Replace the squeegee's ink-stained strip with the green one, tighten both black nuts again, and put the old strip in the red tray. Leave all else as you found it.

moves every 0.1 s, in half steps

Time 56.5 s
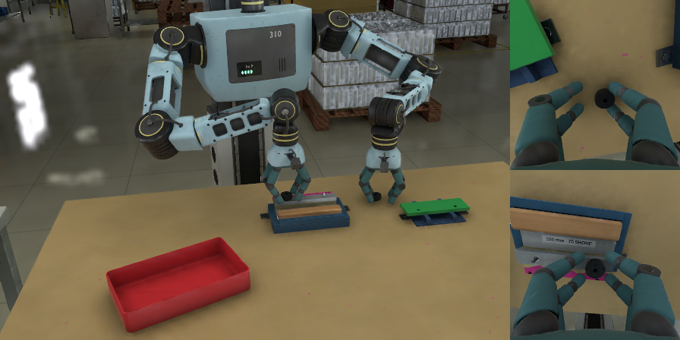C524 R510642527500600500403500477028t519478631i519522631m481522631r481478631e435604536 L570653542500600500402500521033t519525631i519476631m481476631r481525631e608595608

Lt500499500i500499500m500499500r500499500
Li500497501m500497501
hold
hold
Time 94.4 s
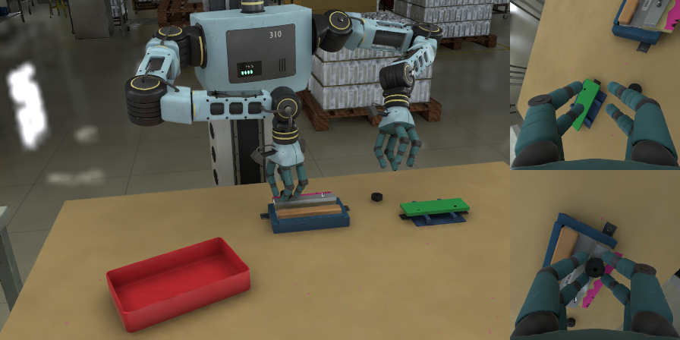C524 R509641528499600500455500589017t519484631i519517631m481516631r481483631e433580526 L577628535490578438451550571033t519524631i519476631m481476631r481524631e618577636

R499498501500630500500
R499498501500630500500
R499498501500630500500
R499500501499630501500e503512503
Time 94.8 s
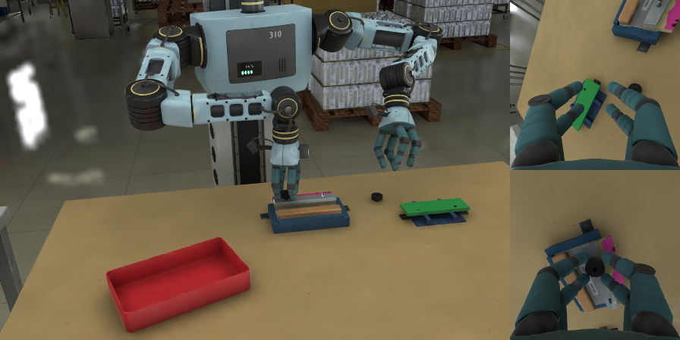C524 R509641528499600501532500595016t519484631i519517631m481516631r481484631e433583526 L577628535490578438451550571033t519524631i519476631m481476631r481524631e618577636

R499500501499630501500
R499500501499630501500
R499500501500630500500
R496500501500630500500
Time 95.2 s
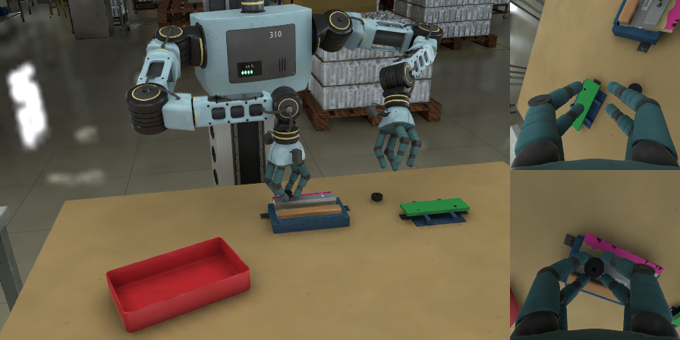C524 R510641528499600501590501544016t519484631i519517631m481516631r481484631e434585527 L577628535490578438451550571033t519524631i519476631m481476631r481524631e618577636

R497498500499630501500e500516506
R499500501499630501500
R499498501499630501500
R499500501497630500500
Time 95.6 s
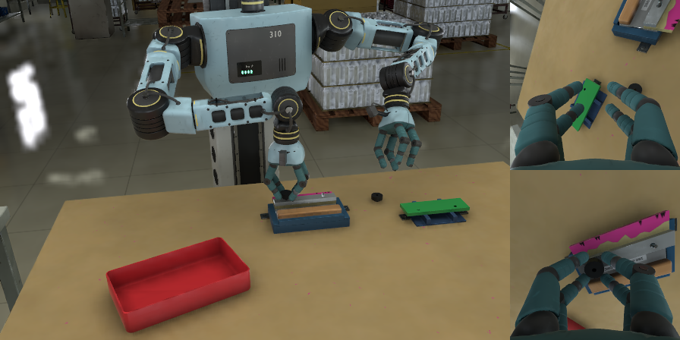C524 R510641528498600501594502467016t519484631i519517631m481516631r481484631e434589528 L577628535490578438451550571033t519524631i519476631m481476631r481524631e618576636

R497498500497630500500e500516506
R497500503500628500500
R497500503500628500500
R497500503499630501500
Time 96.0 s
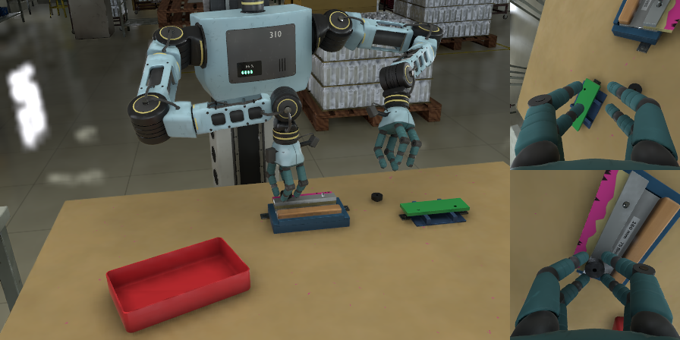C524 R509641528499600502543502410016t519484631i519517631m481516631r481484631e434592530 L577628535490578438451550571033t519524631i519476631m481476631r481524631e618577636

R499498501499630501500
R499498501499606501500e501514507
R499500501499564499500
hold
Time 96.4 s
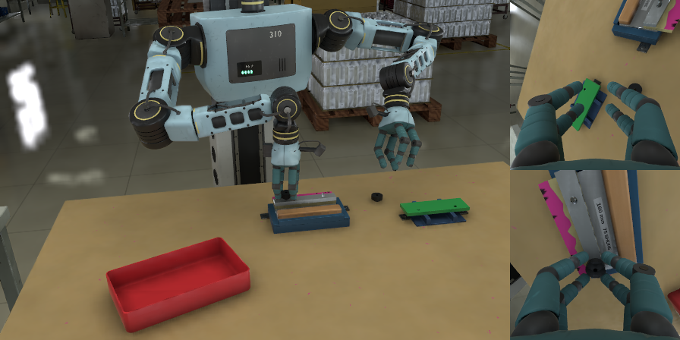C524 R509641528499600502479502402016t519484631i519517631m481516631r481484631e434595531 L577628535490578438451550571033t519524631i519476631m481476631r481524631e618576636

hold
R499500501500500500500
hold
hold
R499498501t500505500i500495500m500496500r500506500
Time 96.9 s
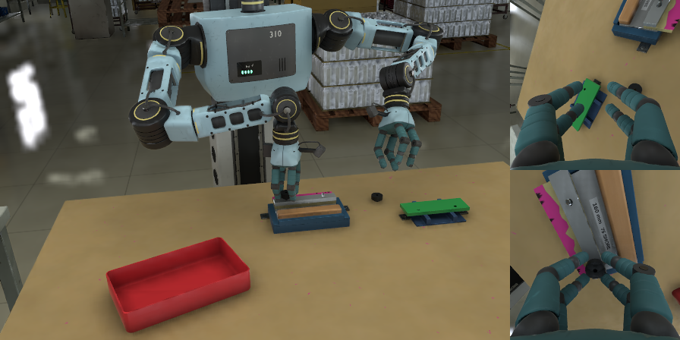C524 R509641528499600502477501403016t519484631i519517631m481516631r481484631e434595531 L577628535490578438451550571033t519524631i519476631m481476631r481524631e618576636

R499498501500498500500
R499498501500494500500t500505500i500495500m500496500r500506500
R497498500500490500500t500505500i500495500m500496500r500506499
R497498500500482500500t500505500i500495500m500495500r500506499
